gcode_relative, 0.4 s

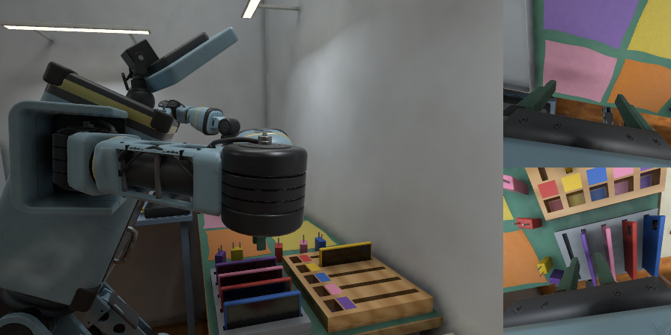R 377 -165 916, 1 0 -100, 2 -100 0, 30. L 387 373 983, 0 0 -100, 0 -100 0, 110. Base. Camera 242 -774 1176, 20 97 -13, 98 -20 -3

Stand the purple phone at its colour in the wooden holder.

T1 G91 G1 X-27.0 Y0.2 Z-14.6 A0.0 B0.0 C-0.2 S29.7
